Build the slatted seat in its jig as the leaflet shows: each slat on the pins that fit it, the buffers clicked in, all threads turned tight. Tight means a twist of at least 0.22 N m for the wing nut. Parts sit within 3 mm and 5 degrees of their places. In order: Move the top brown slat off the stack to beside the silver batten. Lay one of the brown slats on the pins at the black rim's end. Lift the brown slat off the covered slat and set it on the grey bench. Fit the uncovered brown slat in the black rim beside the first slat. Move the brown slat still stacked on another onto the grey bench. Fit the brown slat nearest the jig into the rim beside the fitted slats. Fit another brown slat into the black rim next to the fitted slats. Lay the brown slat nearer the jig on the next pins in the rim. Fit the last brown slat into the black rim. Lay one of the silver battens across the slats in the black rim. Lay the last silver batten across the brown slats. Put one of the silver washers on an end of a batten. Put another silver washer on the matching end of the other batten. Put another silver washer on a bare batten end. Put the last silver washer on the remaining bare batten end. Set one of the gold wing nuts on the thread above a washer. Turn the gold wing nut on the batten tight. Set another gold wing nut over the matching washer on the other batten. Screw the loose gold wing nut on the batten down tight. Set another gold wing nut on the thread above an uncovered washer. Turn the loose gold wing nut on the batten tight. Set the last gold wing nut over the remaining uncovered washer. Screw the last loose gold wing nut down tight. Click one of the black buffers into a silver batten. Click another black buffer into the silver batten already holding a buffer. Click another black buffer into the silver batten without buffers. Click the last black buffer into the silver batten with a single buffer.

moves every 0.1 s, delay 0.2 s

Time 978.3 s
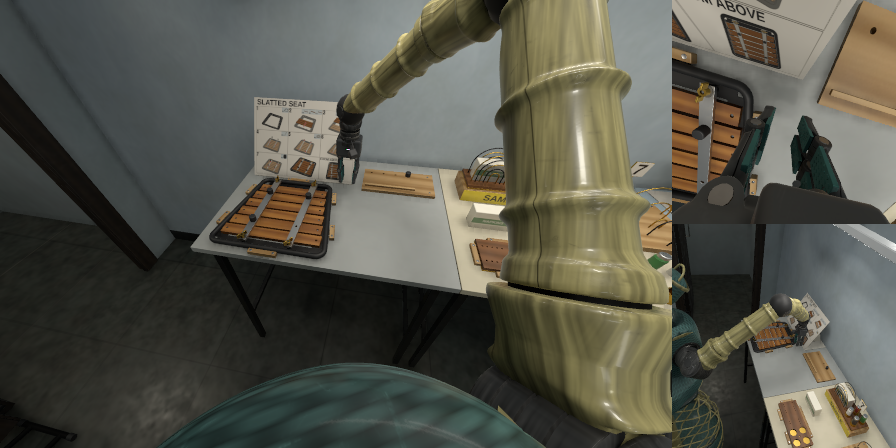C545 R515626440500600500598500482034e562498355 E482545

R561500525e533514503
R560500525e531516503
R560500526e529518504
R558501526e527519504
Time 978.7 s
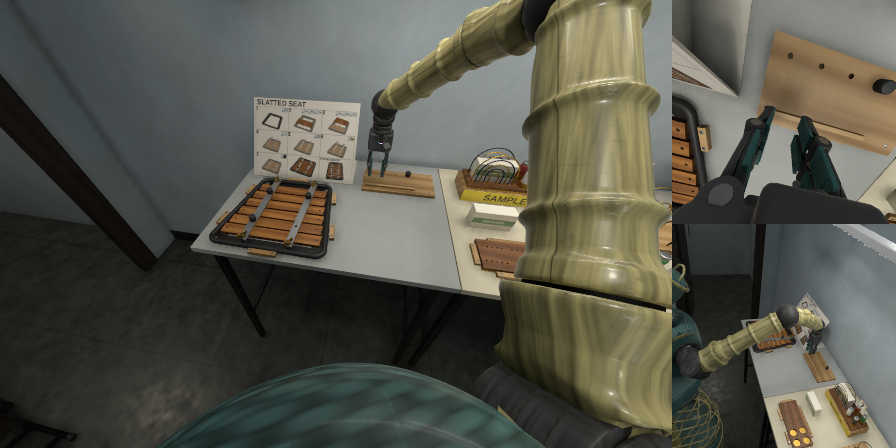C545 R542626451500600500598500482034e578504356 E482545

R553506523e523521506
R546510519e518522507
R534511515e512519506
R522510510
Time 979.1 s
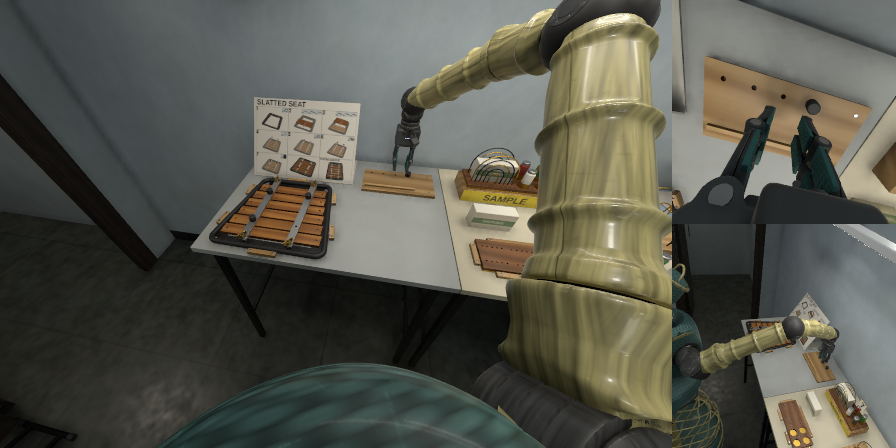C545 R567628462500600500598500482034e590513358 E482545

R510505504
R502501500
hold
hold
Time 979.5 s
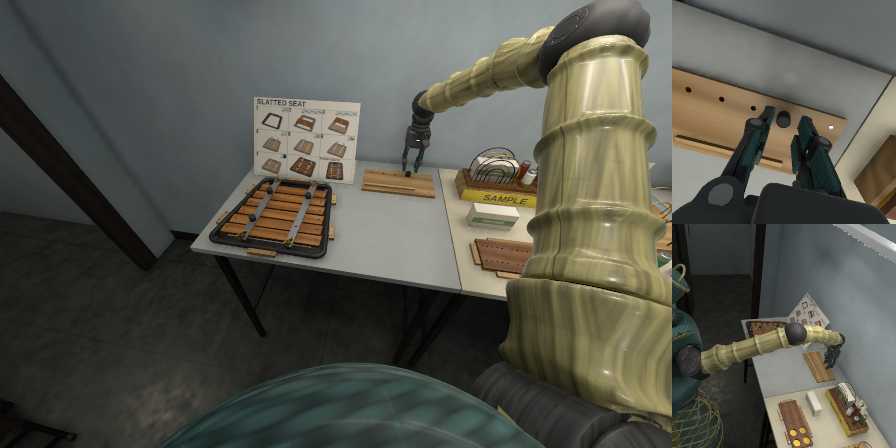C545 R575632466500600500598500482034e595519360 E482545

R499510500
R499520500
R499520500
R499512500
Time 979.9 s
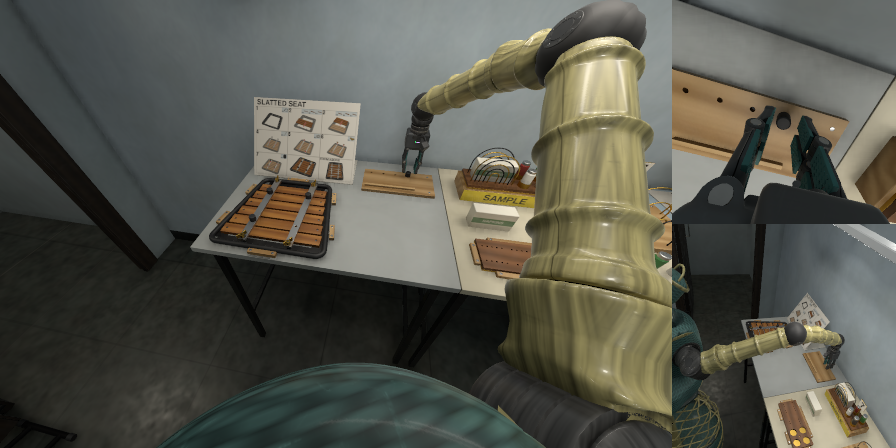C545 R575635466500600500598500482034e594519361 E482545

R499504499
hold
hold
R500500500500500500466
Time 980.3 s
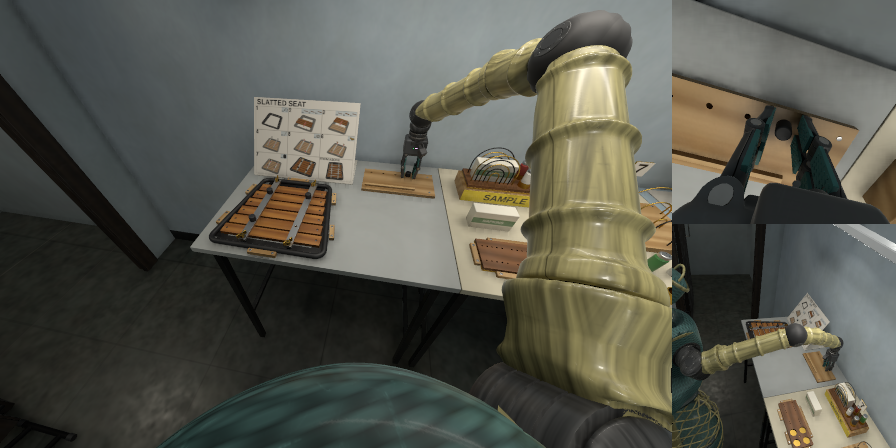C545 R575639466500600500598500482034e593522362 E482545

hold
hold
hold
hold
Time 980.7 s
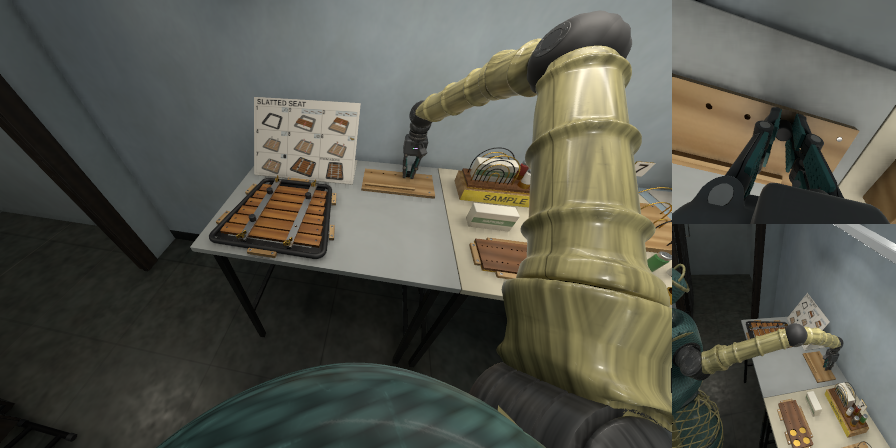C545 R575640466500600500598500482018e593523362 E482545

hold
R499494499
R499488499
R499480499
R498473498
R490467493e500480489
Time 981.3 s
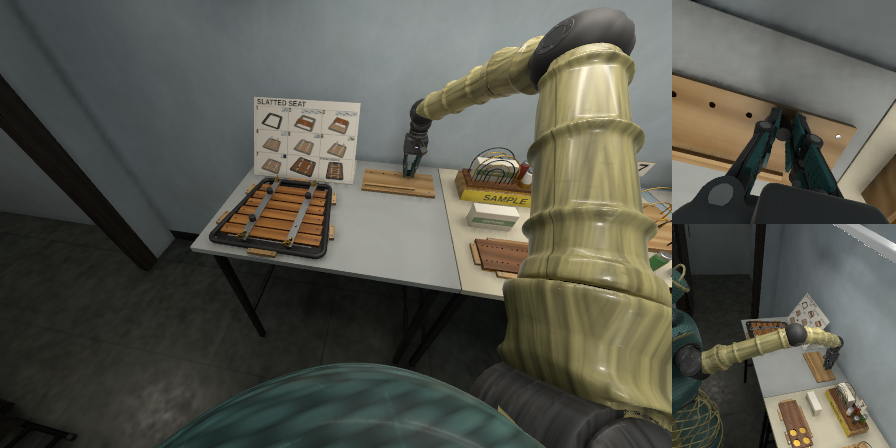C545 R575637466500600500598500482018e594521362 E482545

R478465485e498474486
R464477474e491471486
R453491467e485472488
R448499464e481475490
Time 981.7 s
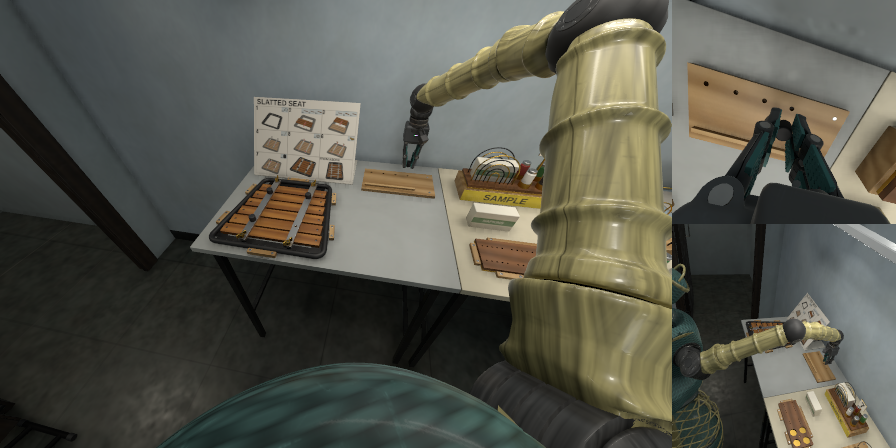C545 R570624462500600501598500482018e593512357 E482545

R448500464e479477491
R448499463e477478491
R447499463e476480492
R447500463e474481492
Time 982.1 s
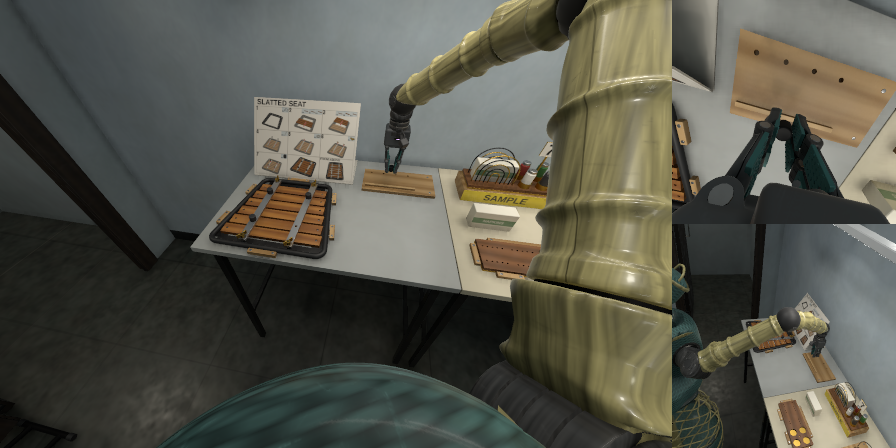C545 R549623448501600501598499482018e585501352 E482545

R448500464e472482492
R449499464e471484492
R449499464e469485492
R448499464e468486492
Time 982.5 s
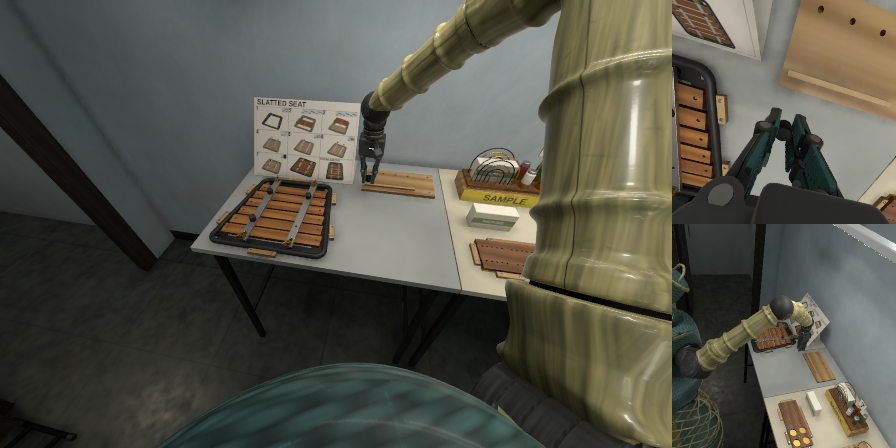C545 R527623432501600501598500482018e573492348 E482545

R448500464e467487491
R448500464e466489491
R449500464e465490490
R449500464e464491490
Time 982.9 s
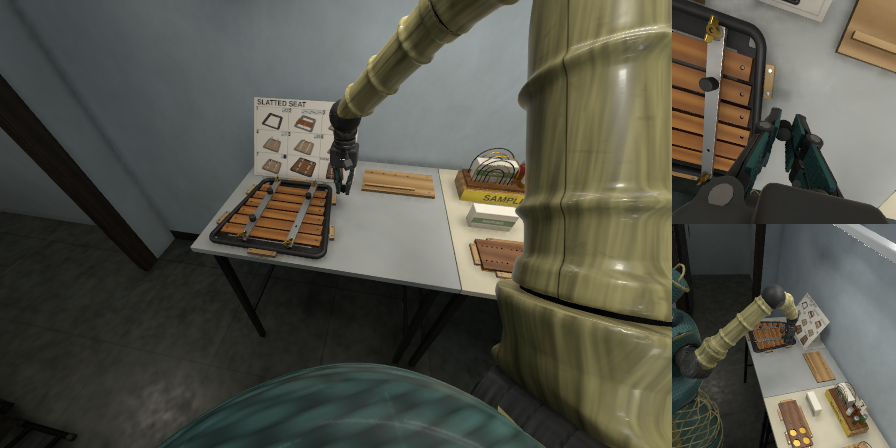C545 R504623416501600501598500482018e558485344 E482545

R450501464e464493490
R454505468e466496492
R461510473e469500495
R471512480e476503499
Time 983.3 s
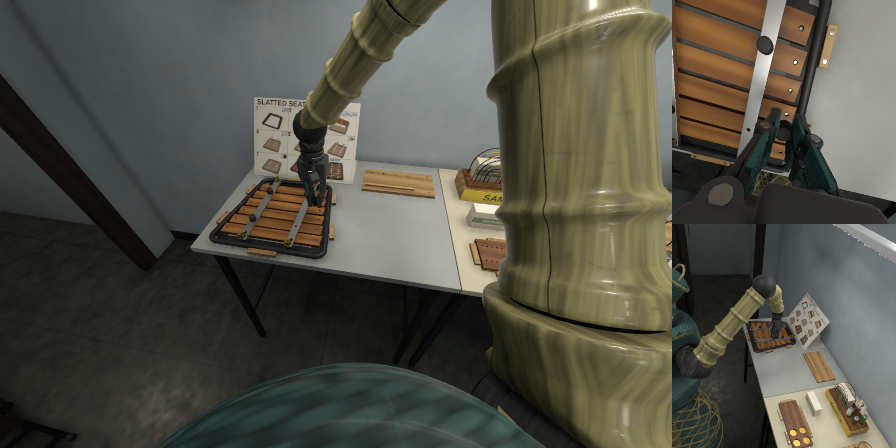C545 R482623400501600501598499482018e542480339 E482545

R480510486
R491506493
hold
R500500500
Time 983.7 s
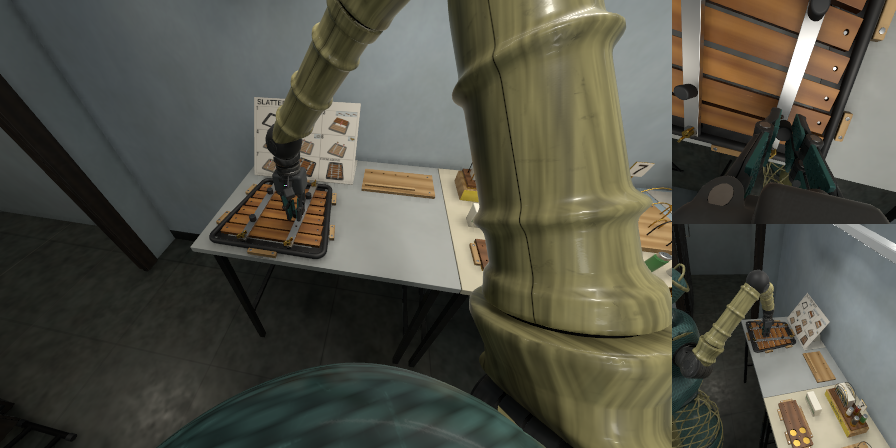C545 R469628390501600501598499482018e530481338 E482545

hold
R500502500
R500510500
R500518500
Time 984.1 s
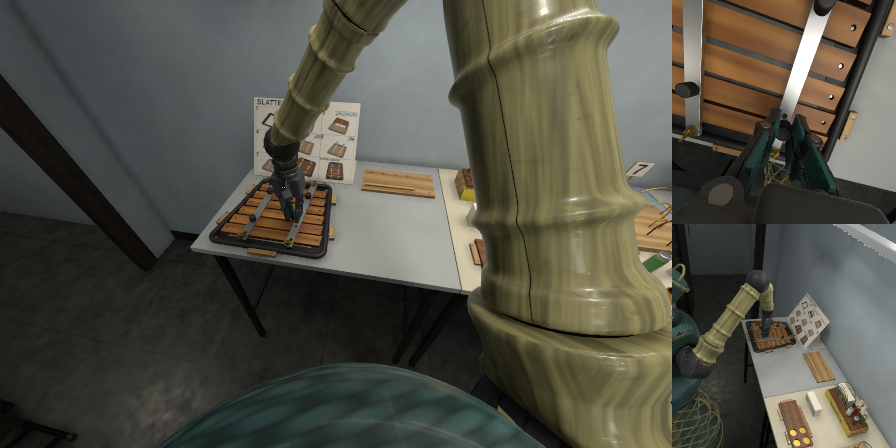C545 R468628390500600500598500482018e530481338 E482545

R500518500
R500512500
R500508499
R500506500
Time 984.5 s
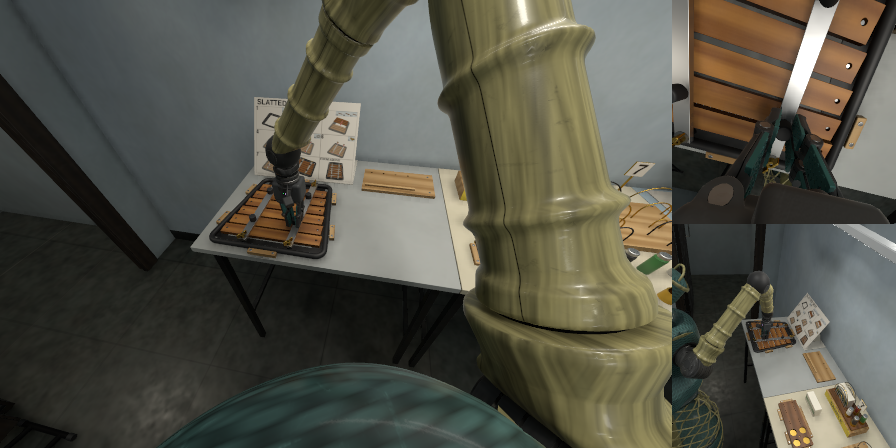C545 R468634390500600500598500482018e527484340 E482545

R500506500
R500508500
R500511500
R499509500
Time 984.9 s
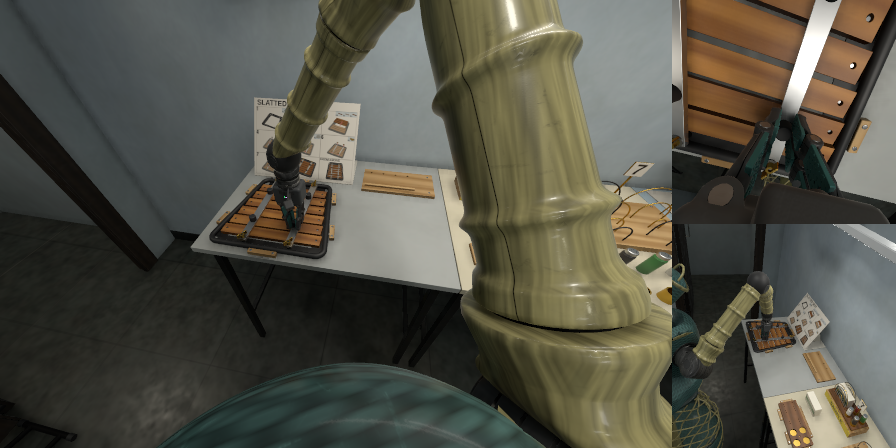C545 R468636390500600501598500482018e526485341 E482545

R499511500
R499513500
R499514500
hold
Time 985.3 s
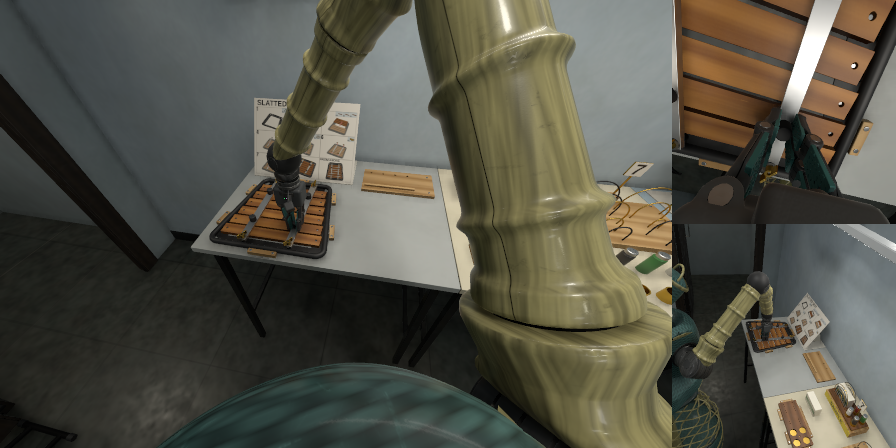C545 R468638391500600501598500482018e524486342 E482545

hold
R499509500
R499505500
R499502500
R499499500
R499498500
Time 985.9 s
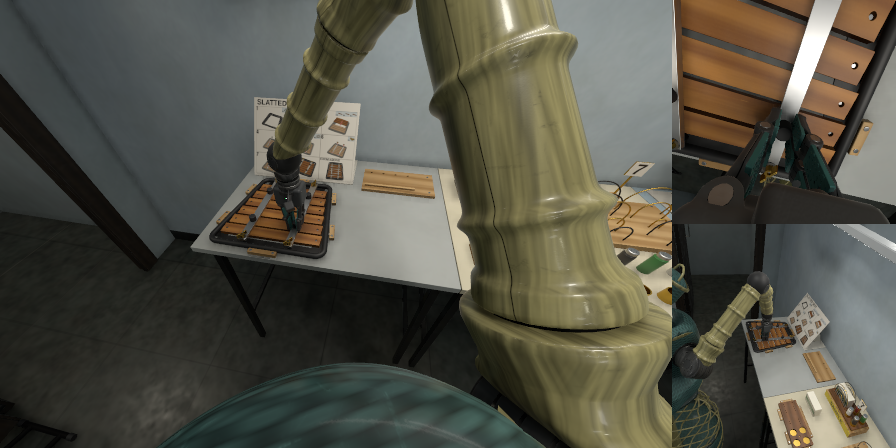C545 R468637390500600500598500482018e525486341 E482545

hold
R499497500
hold
hold
R500500500
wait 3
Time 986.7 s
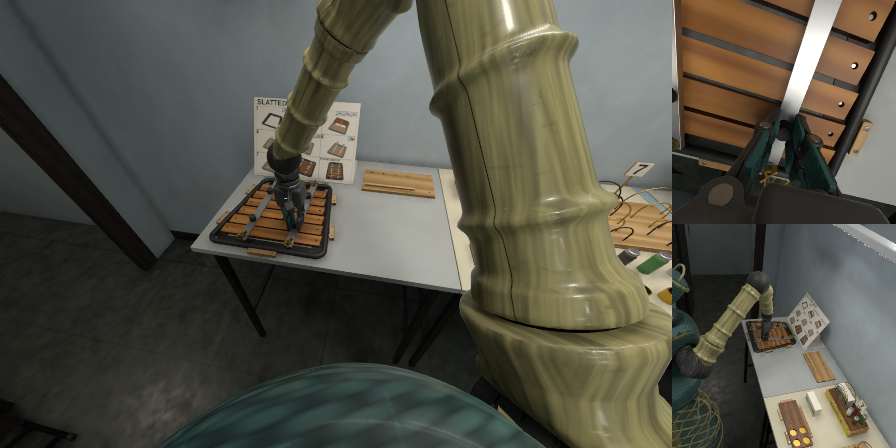C545 R468638390500600500598500482018e525486341 E482545

R500500500500500500516
hold
hold
hold
R500497499
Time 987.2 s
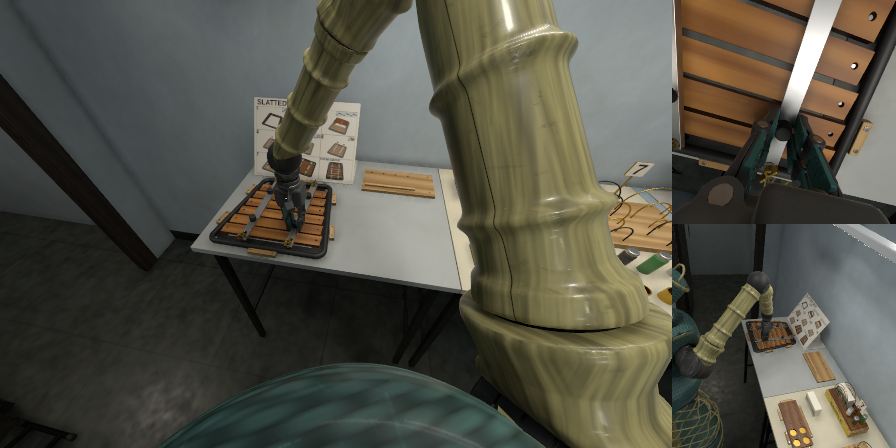C545 R468637390500600500598500482031e525486341 E482545

R499491499
R499483499
R500473499
R502464494
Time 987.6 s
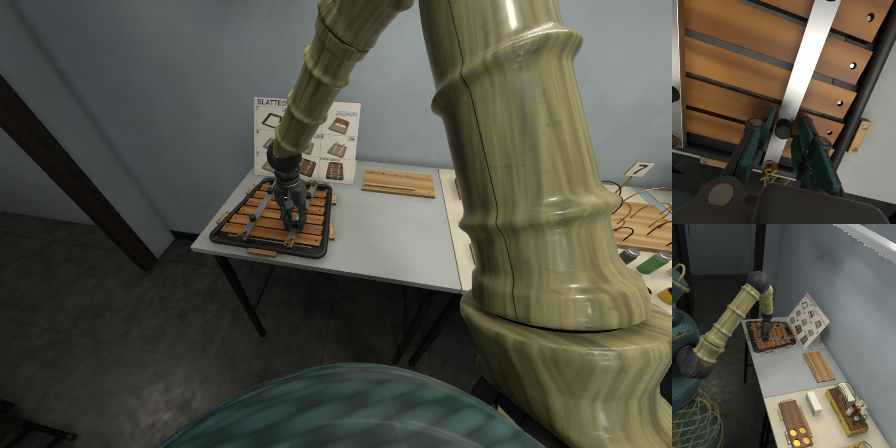C545 R468636390500600500598500482034e526485340 E482545

R505456484e521474474
R507453475e524471469
R508456471e522472467
R507465473e519477471
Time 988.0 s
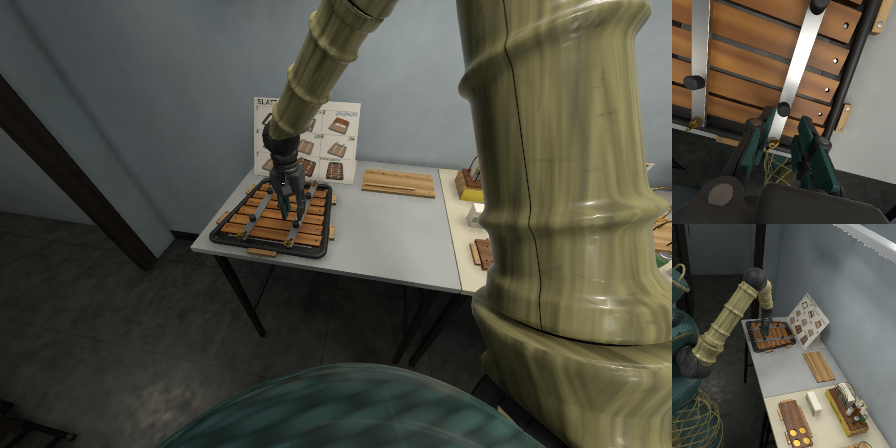C545 R469621387500600501598500482034e532476332 E482545

R505475479
R504483486
R502492493
hold
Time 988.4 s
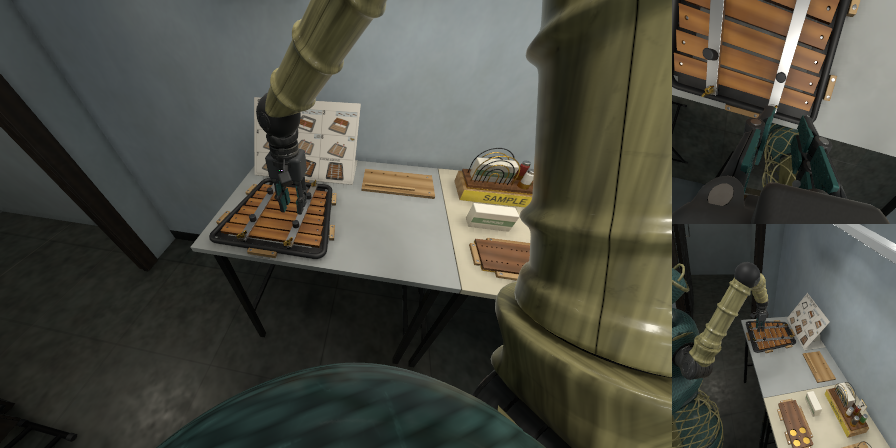C545 R472605376500600501598500482034e540466319 E482545

hold
hold
hold
hold
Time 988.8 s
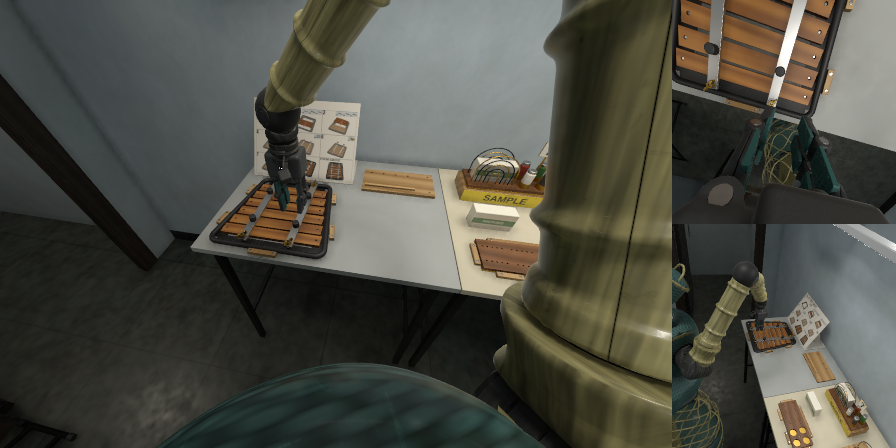C545 R473603374500600501598500482034e541464317 E482545

hold
hold
hold
hold
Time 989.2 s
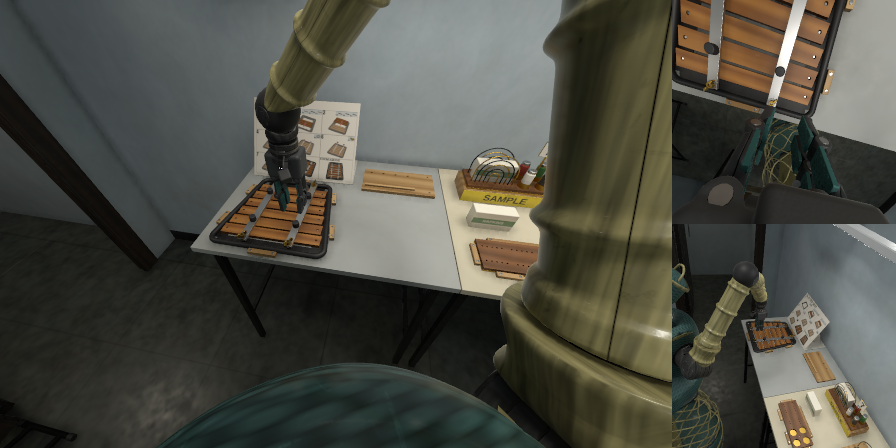C545 R473603374500600500598500482034e541464317 E482545

hold
hold
hold
hold
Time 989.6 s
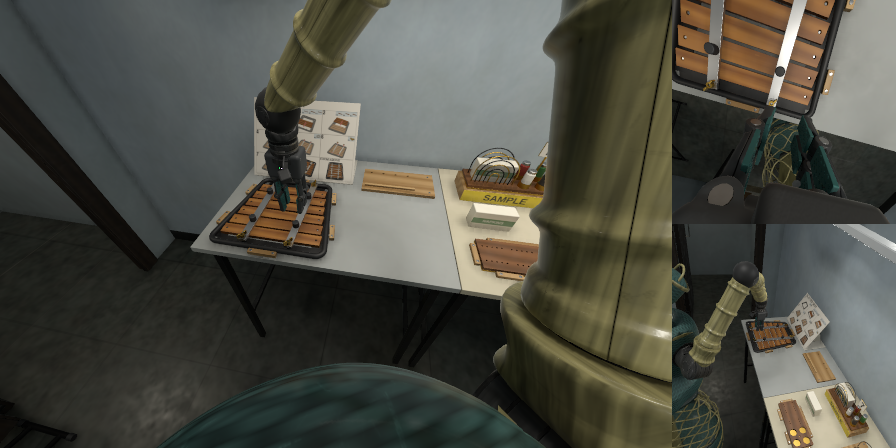C545 R473603374500600500598500482034e541464317 E482545

done
